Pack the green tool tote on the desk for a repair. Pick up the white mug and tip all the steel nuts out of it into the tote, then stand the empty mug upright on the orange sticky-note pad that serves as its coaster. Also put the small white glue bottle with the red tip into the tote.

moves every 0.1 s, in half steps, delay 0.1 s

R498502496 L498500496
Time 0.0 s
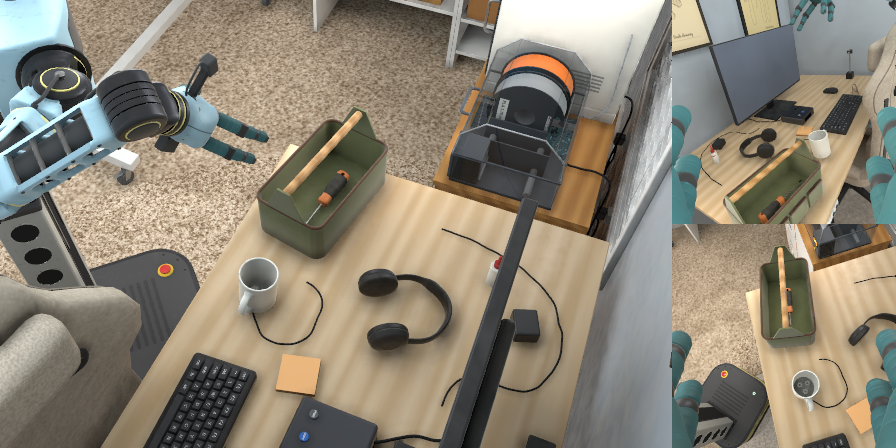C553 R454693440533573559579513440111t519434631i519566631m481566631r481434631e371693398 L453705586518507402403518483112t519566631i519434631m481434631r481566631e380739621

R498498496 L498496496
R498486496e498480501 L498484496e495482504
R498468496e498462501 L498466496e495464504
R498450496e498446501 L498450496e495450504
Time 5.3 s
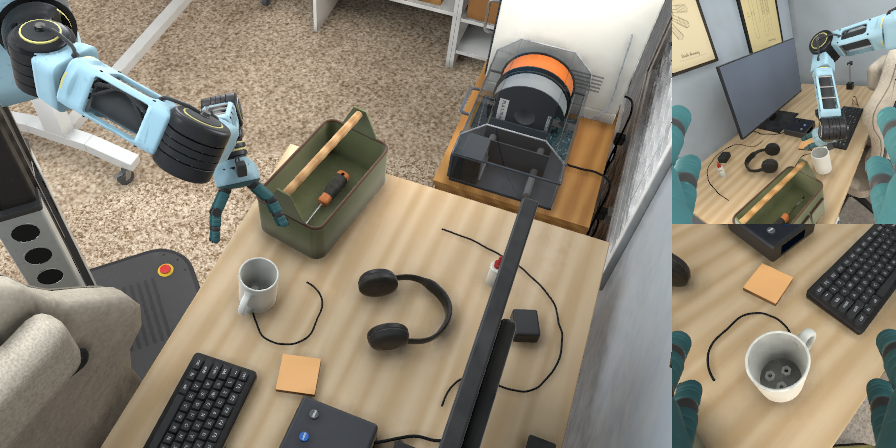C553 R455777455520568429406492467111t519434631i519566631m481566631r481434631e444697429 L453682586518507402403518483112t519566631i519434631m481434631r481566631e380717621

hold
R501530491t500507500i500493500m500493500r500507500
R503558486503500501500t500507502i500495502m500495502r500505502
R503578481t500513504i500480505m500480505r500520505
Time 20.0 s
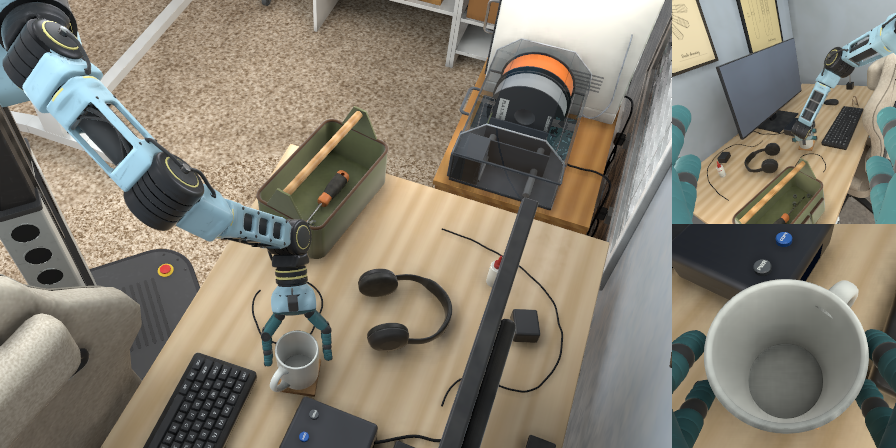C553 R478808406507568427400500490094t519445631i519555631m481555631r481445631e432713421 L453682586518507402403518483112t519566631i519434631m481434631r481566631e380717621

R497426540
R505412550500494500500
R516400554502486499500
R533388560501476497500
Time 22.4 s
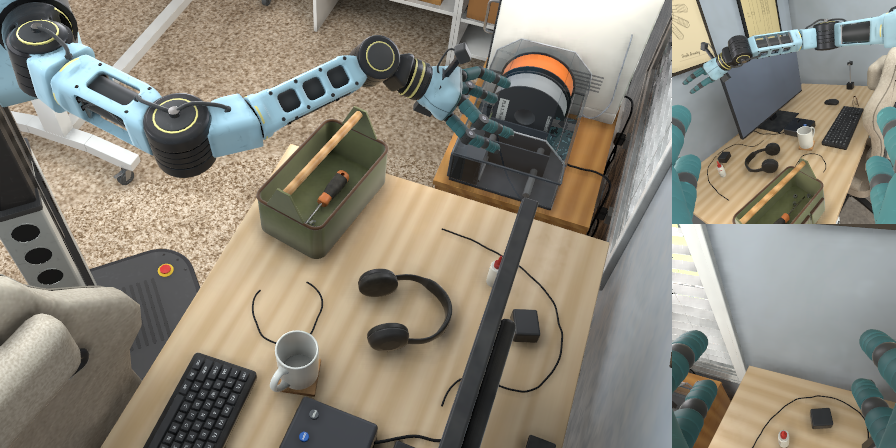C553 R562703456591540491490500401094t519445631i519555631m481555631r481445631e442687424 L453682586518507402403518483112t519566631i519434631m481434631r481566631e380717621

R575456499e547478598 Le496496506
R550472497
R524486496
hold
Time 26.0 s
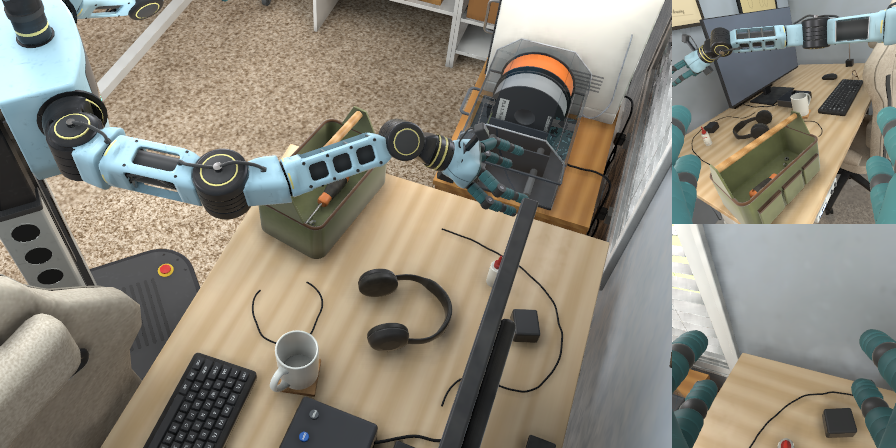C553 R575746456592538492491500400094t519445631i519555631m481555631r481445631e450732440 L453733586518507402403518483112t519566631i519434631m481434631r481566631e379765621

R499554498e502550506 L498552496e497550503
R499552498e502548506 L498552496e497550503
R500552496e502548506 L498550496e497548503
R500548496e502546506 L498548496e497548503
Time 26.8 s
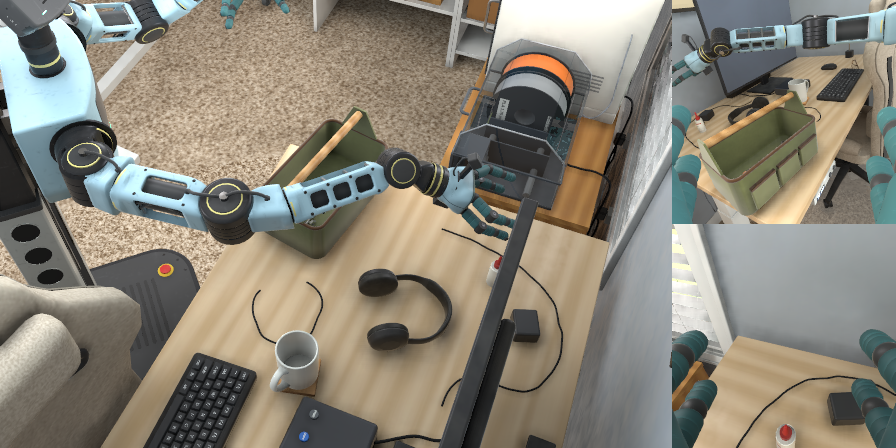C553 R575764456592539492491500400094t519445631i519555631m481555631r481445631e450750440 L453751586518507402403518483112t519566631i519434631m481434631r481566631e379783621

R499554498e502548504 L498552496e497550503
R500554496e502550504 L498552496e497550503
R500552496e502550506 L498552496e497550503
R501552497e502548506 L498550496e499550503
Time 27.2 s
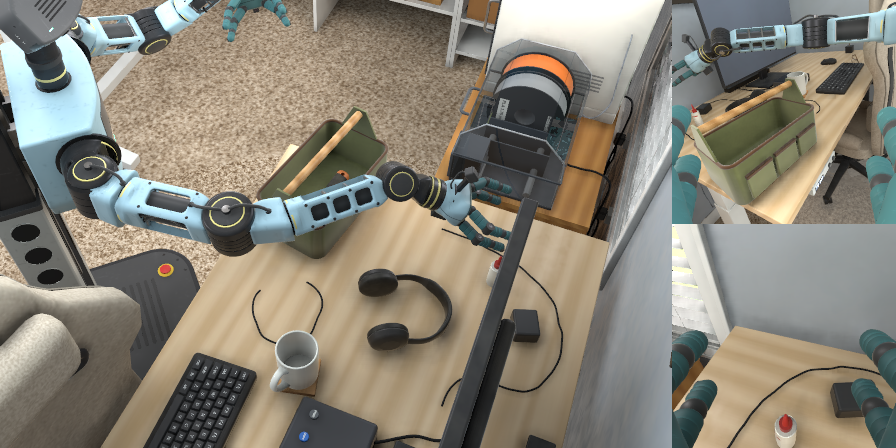C553 R574772456592538492491500400094t519445631i519555631m481555631r481445631e450759440 L453759586518507402403518483112t519566631i519434631m481434631r481566631e379792621

R499552498e502548506 L498550496e499550503
R499552498e502548506 L498552496e497550503
R500552496e502550504 L498552496e497550503
R500552496e502548506 L498552496e497550503
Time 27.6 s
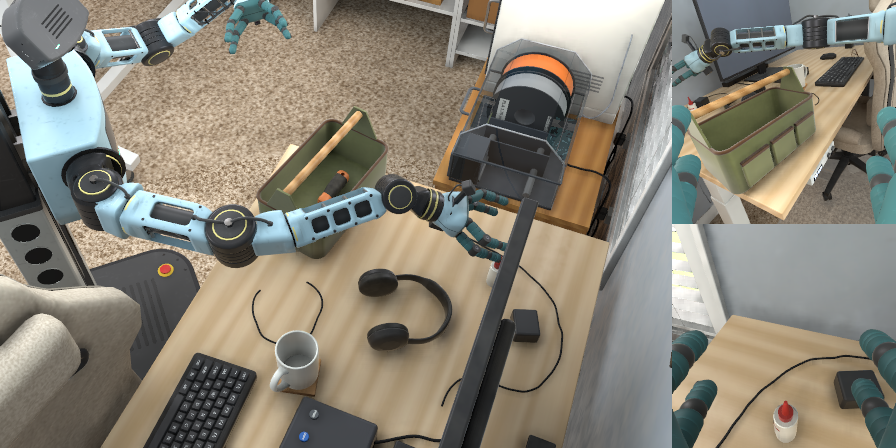C553 R574781456592539492491500400094t519445631i519555631m481555631r481445631e450768440 L453768586518507402403518483112t519566631i519434631m481434631r481566631e379801621

R501552497e502548506 L498550496e499550503
R499548498e502548506 L499548498e499548503
R499542498e502544506 L499542498e501546502
R501536497e502538506 L498534496e502540504
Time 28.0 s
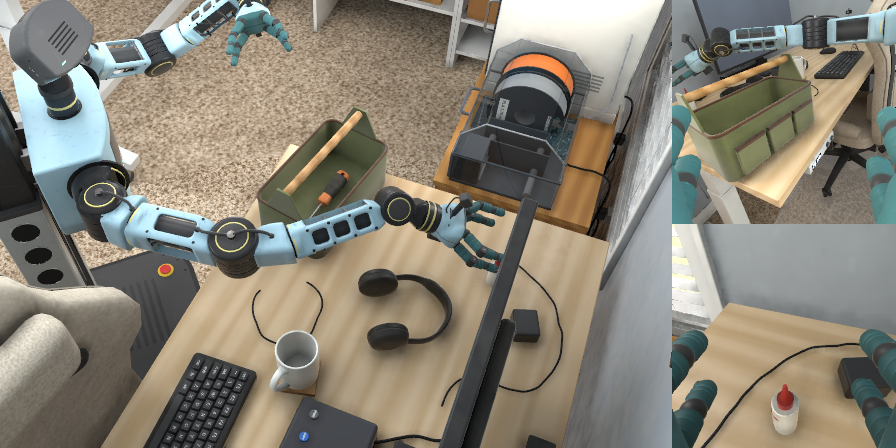C553 R574790456592539492491500400094t519445631i519555631m481555631r481445631e450777440 L453777586518507402403518483112t519566631i519434631m481434631r481566631e379810621

R501528497e502528506 L498526496e499530503
R501520497e502518506 L498518496e497518503
hold
hold
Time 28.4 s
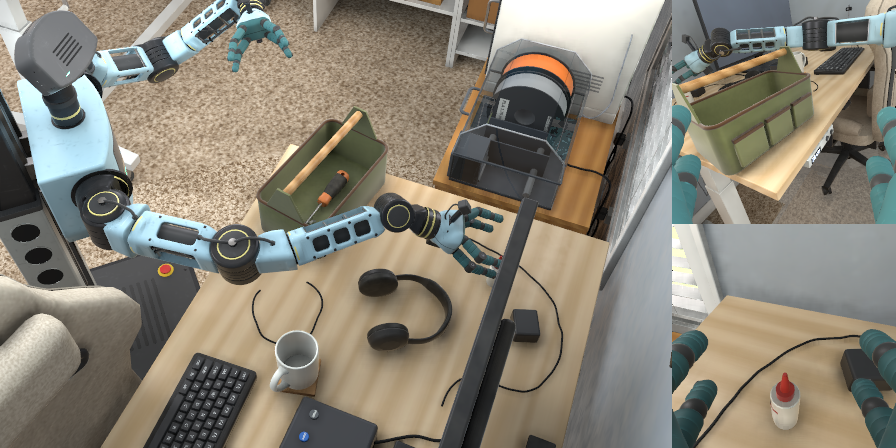C553 R575795456592539492491500400094t519445631i519555631m481555631r481445631e450783440 L453781586518507402403518483112t519566631i519434631m481434631r481566631e380816621

hold
R506522498t500506500i500495500m500496500r500505500
R509542496499500498500t500513500i500488500m500489500r500512500
R512556497t500513500i500488500m500489500r500512500
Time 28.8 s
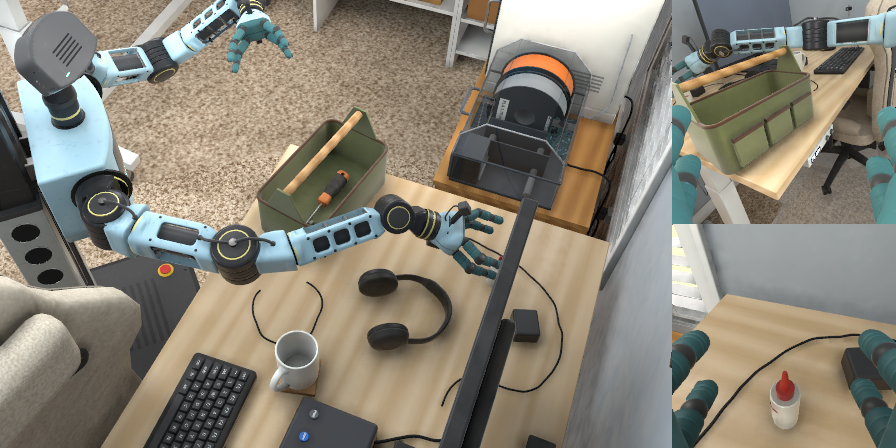C553 R575796456592538492491500400089t519448631i519553631m481553631r481447631e451783441 L453782586518507402403518483112t519566631i519434631m481434631r481566631e380816621

R512558497501498497500t500513500i500488500m500489500r500512500
R511558495t500513500i500488500m500489500r500512500
R511556495t500505500i500488500m500489500r500512500
R509554496t500505500i500495500m500489500r500505500
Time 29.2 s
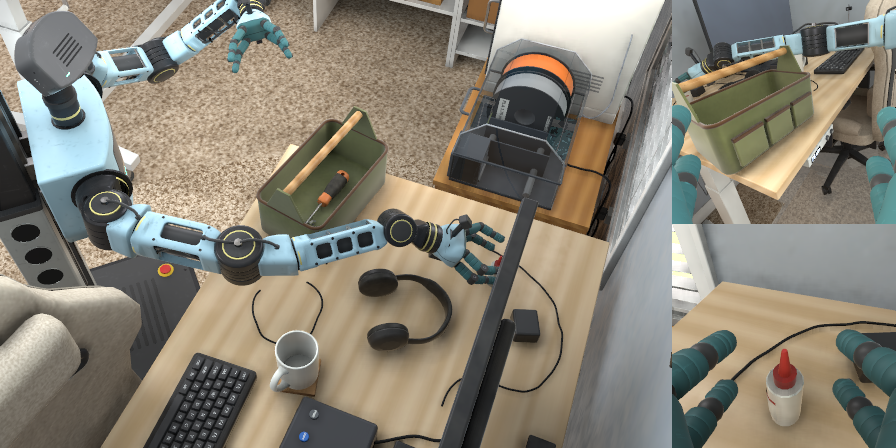C553 R577806456592537492492500400057t519465631i519539631m481540631r481462631e451787443 L453782586518507402403518483112t519566631i519434631m481434631r481566631e380816621

R509548496t500503500i500495500m500495500r500505500
R507542497t500501500i500499500m500499500r500501500
R506534498t500506499i500490498m500492498r500511498
R503524497t500501500i500499500m500499500r500501500
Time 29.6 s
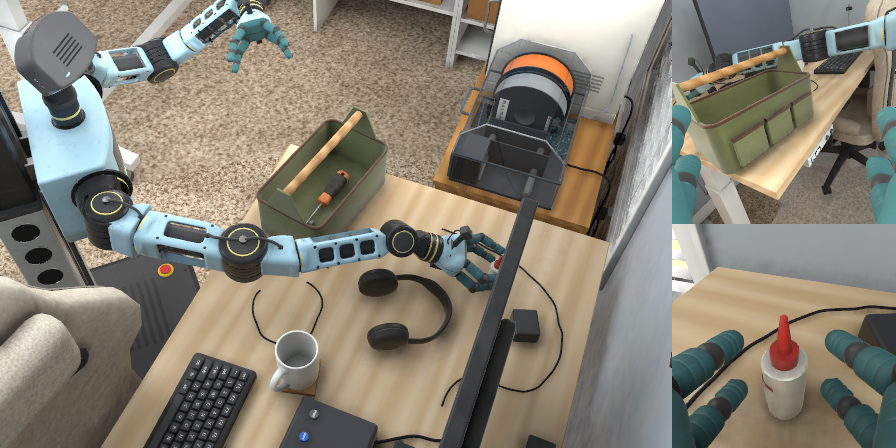C553 R578814456592537493492500400049t519467631i519533631m481533631r481467631e452790447 L453782586518507402403518483112t519566631i519434631m481434631r481566631e380816621

Rt500507499i500490498m500489498r500510498
Rt500499501i500502501m500501501r500498501
hold
Rm500504501
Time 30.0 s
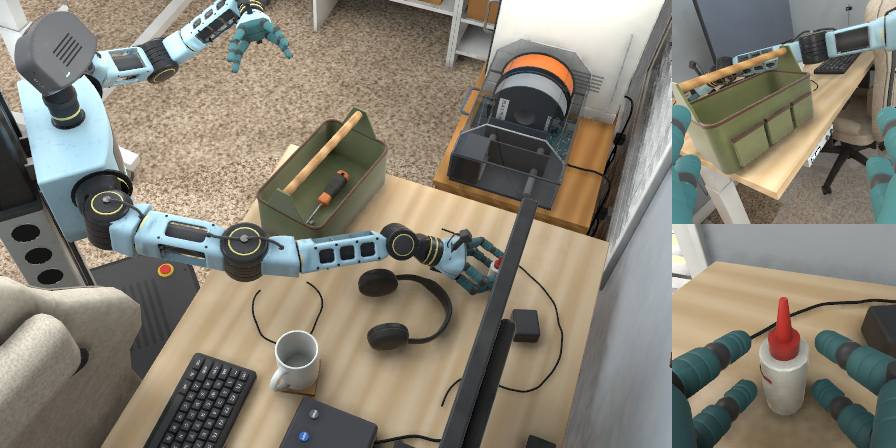C553 R579816456592537492492500400040t519471631i519528630m481528631r481473631e452791448 L453782586518507402403518483112t519566631i519434631m481434631r481566631e380816621

Rt500505500i500496500m500495500r500505500
Rm500494500r500505500
Rr500506500
Rt500505500i500495500m500494500r500505500
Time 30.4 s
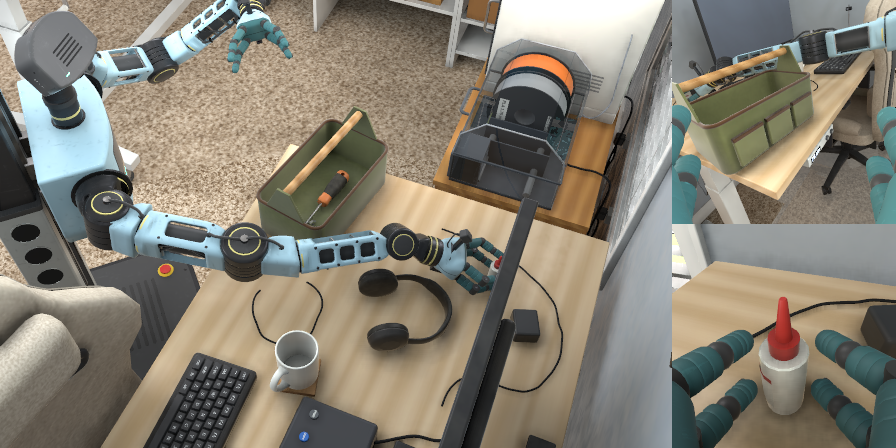C553 R579816456592537492492500400036t519474631i519527631m481525631r481474631e452791448 L453782586518507402403518483112t519566631i519434631m481434631r481566631e380816621

Rt500505500i500495500m500494500r500505500
Rt500505500m500494500r500506500
Rt500505500i500495500m500494500r500505500
Rt500503500i500495500m500499500r500501500
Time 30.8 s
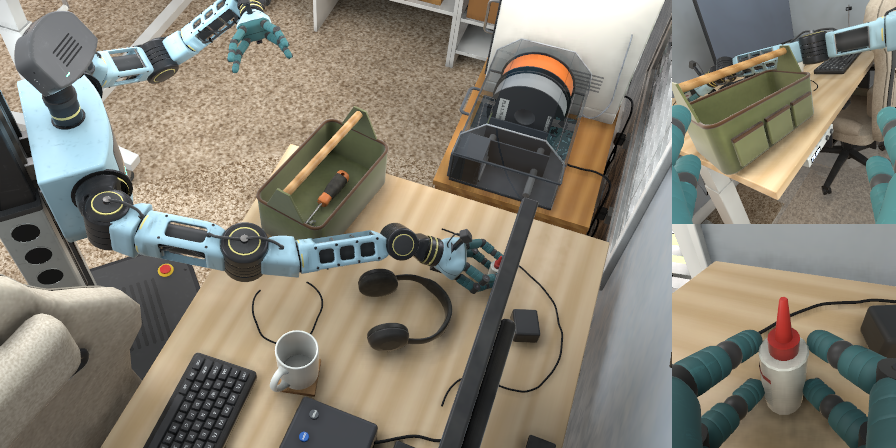C553 R579816456592537492492500400026t519479631i519522631m481521632r481479631e452791448 L453782586518507402403518483112t519566631i519434631m481434631r481566631e380816621

Rt500501500i500499500m500498499r500502499
Rt500505498i500494498m500491497r500509497
Rt500509497i500488496m500484495r500515495
Rt500511496i500484494m500481493r500518494
Ri500484494
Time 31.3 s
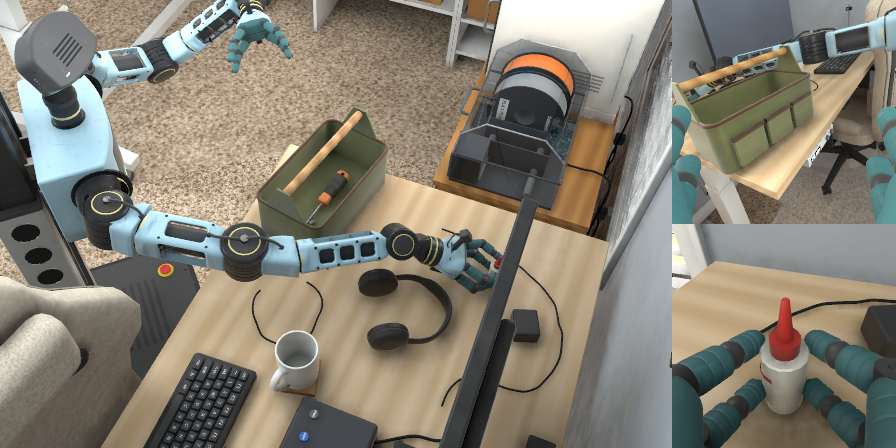C553 R579816456592537492492500400022t519481631i519520631m481520631r481481631e452791448 L453782586518507402403518483112t519566631i519434631m481434631r481566631e380816621

Rr500517494
hold
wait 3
R504502498
hold
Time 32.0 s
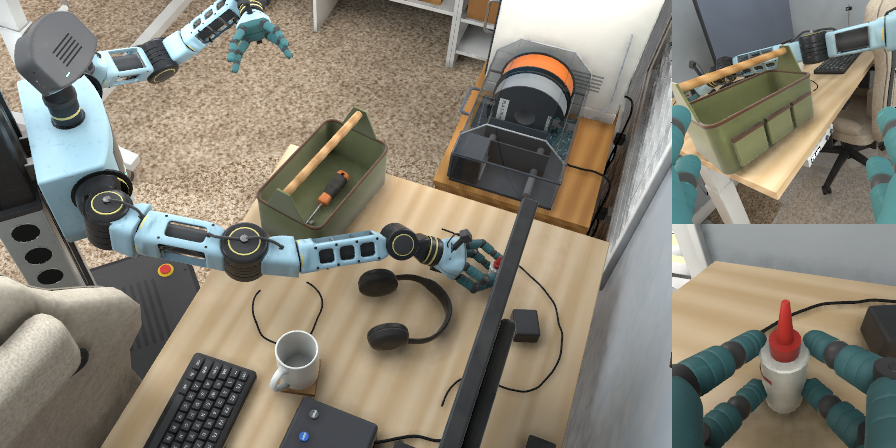C553 R579816456592537492492500400021t519482631i519519631m481519631r481481631e452791448 L453782586518507402403518483112t519566631i519434631m481434631r481566631e380816621

hold
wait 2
R501498497 L499498498
R501490497e502484506 L499490498e497488503
R503478497e502474506 L498480496e496478502
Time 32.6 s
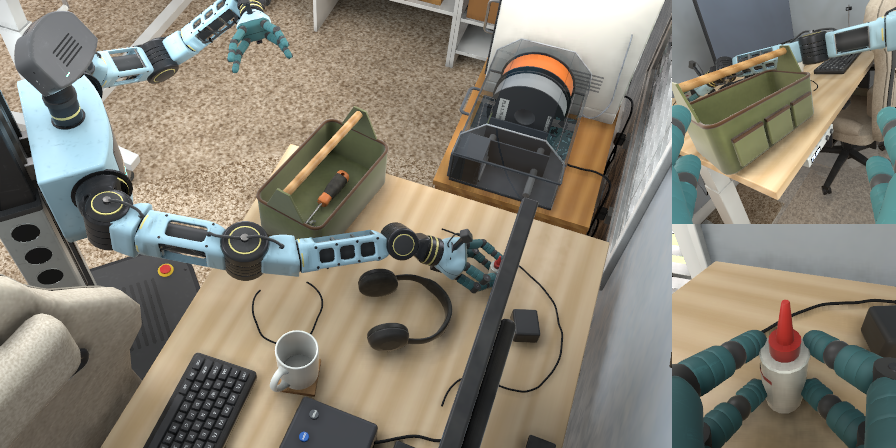C553 R579816456592537492492500400021t519482631i519519631m481519631r481481631e452791449 L453782586518507402403518483112t519566631i519434631m481434631r481566631e380816621

R501468497e501462508 L498468496e496466502
R501460497e500456506 L498460496e496458502
R501452497e502448506 L498450496e499450503
R501444497e502444504 L498442496e500446504
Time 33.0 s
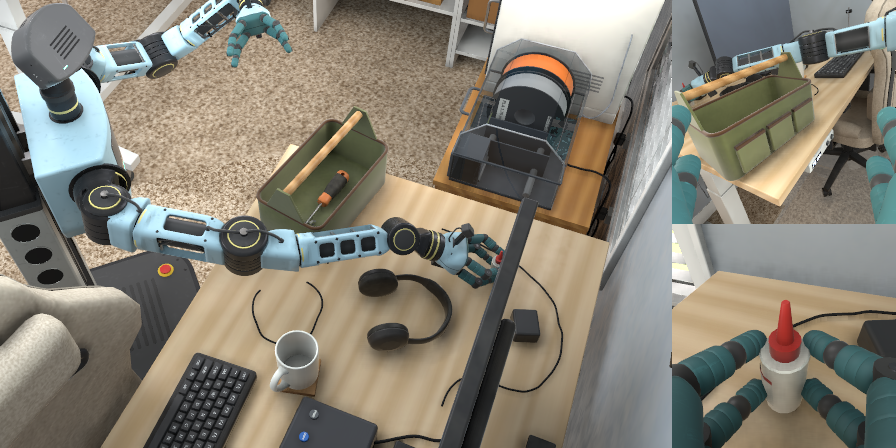C553 R579812456592537492492500400021t519482631i519519631m481519631r481481631e453786449 L453777586518507402403518483112t519566631i519434631m481434631r481566631e380811621

R501440497e502444504 L498440496e502444504
R501444497e502444506 L499444498e499446503
R500448496e502444506 L499446498e499446503
R502450495e502444506 L498448496e497448503
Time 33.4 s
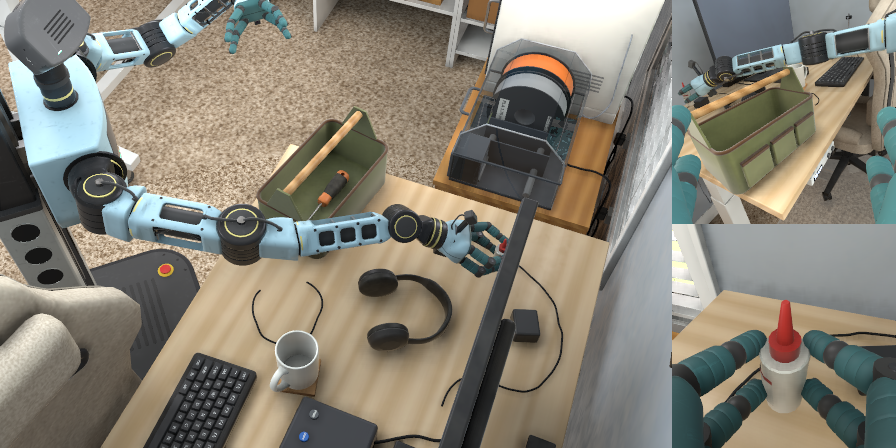C553 R579800456592537492492500400021t519482631i519519631m481519631r481481631e453776448 L453766586518507402403518483112t519566631i519434631m481434631r481566631e380801621

R501452497e500448506 L498452496e497450503
R501452497e501448508 L498452496e497450503
R501450497e501448508 L498450496e497448503
R501452497e501446508 L498450496e496448502
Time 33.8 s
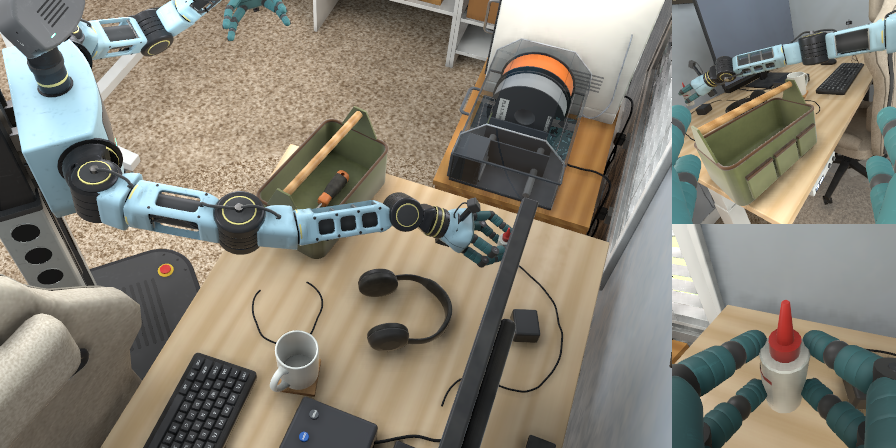C553 R579792456592537492492500400021t519482631i519519631m481519631r481481631e452767448 L453758586518507402403518483112t519566631i519434631m481434631r481566631e380792621

R501450497e501444508 L498448496e496446502
R501448497e501442508 L498446496e497446503
R501446497e502444506 L498446496e497446503
R501448497e502446506 L498448496e497448503
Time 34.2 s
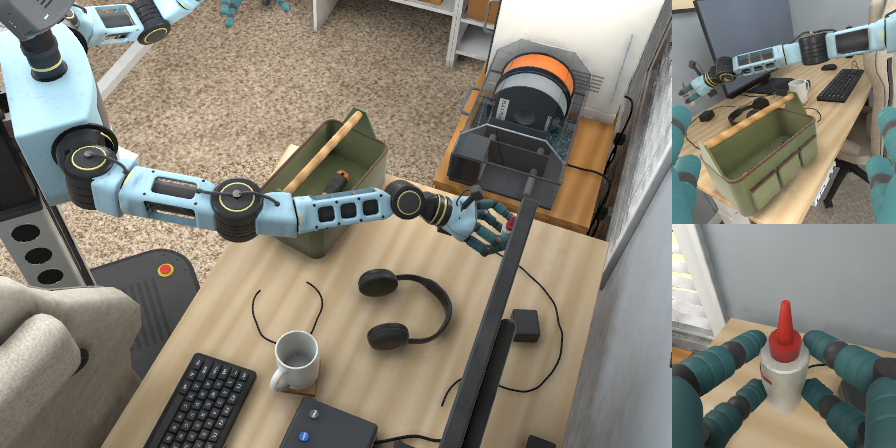C553 R579783456592537492492500400021t519482631i519519631m481519631r481481631e452758448 L453749586518507402403518483112t519566631i519434631m481434631r481566631e380783621

R500452496e501448508 L498452496e497450503
R502452495e501446508 L498450496e497448503
R502450495e501446508 L498450496e497448503
R501452497e501446508 L498450496e497448503
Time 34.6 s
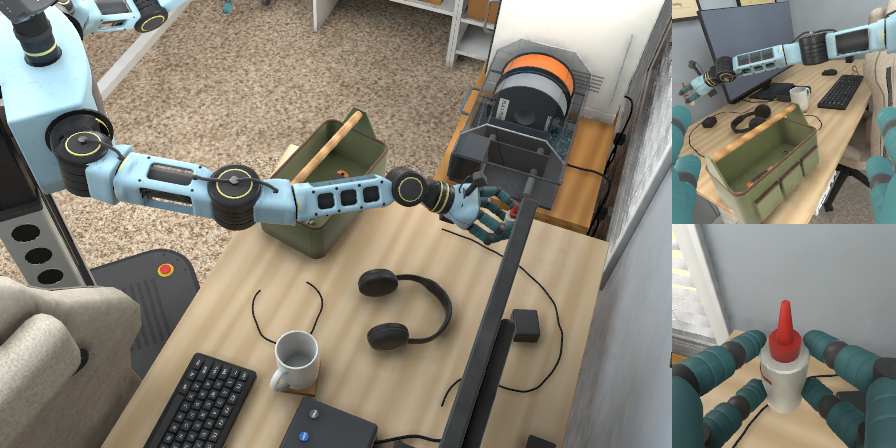C553 R579774456592537492492500400021t519482631i519519631m481519631r481481631e452749448 L453740586518507402403518483112t519566631i519434631m481434631r481566631e380774621

R501450497e501446508 L499448498e497446503
R501450497e501444508 L498448496e497446503
R501448497e501444508 L498448496e497446503
R501448497e501444508 L498448496e497446503
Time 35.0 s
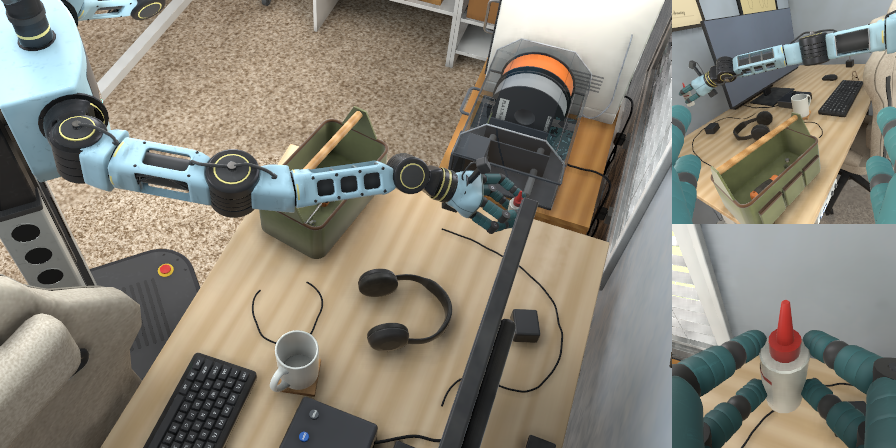C553 R579764456592537492492500400021t519482631i519519631m481519631r481481631e452740448 L453729586518507402403518483112t519566631i519434631m481434631r481566631e380764621

R501448497e501444508 L498448496e497446503
R503448497e501444508 L498448496e497446503
R503448497e501446508 L498448496e497448503
R503452497e501448508 L498452496e497450503
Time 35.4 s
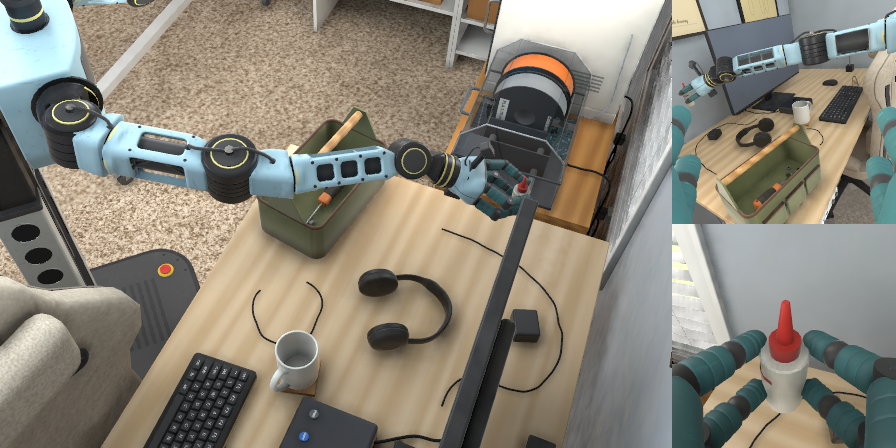C553 R579754456592537492492500400021t519482631i519519631m481519631r481481631e452730448 L453720586518507402403518483112t519566631i519434631m481434631r481566631e380755621

R500458496e501450508 L498456496e495452504
R500466496e502452510 L498464496e493456503
R500474496e502462510 L498474496e493464503
R501484497 L498484496
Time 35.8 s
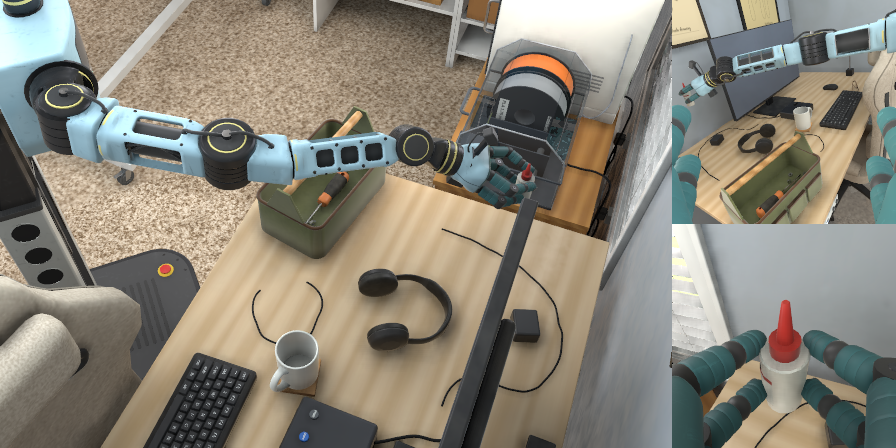C553 R579746456592537492492500400021t519482631i519519631m481519631r481481631e452721448 L453711586518507402403518483112t519566631i519434631m481434631r481566631e380747621

hold
hold
hold
hold
